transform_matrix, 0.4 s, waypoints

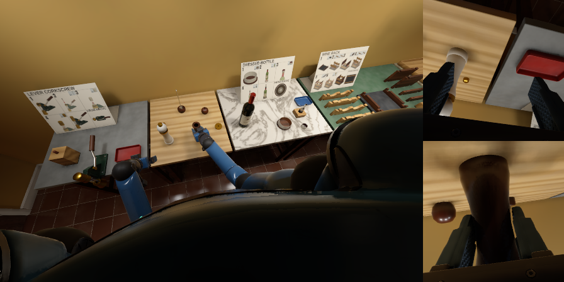R 631 -56 69, 85 17 -50, -20 98 0, 46. L 427 255 194, 50 0 -87, 0 100 0, 94. Base. Camera 92 -16 897, 45 -12 -88, -26 -97 0
right matrix: -0.488 -0.198 0.850 0.631 -0.097 0.980 0.172 -0.056 -0.867 0.002 -0.498 0.069; gripper: 0.046
left matrix: -0.865 0.000 0.501 0.427 -0.002 1.000 -0.002 0.255 -0.501 -0.003 -0.865 0.194; gripper: 0.094
base: 0.000 0.000 0.000

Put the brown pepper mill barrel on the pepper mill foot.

right matrix: -0.487 -0.248 0.837 0.643 -0.125 0.969 0.214 -0.029 -0.864 0.000 -0.503 0.151; gripper: 0.037
left matrix: -0.837 0.253 0.485 0.524 0.220 0.967 -0.126 0.329 -0.501 0.001 -0.866 0.178
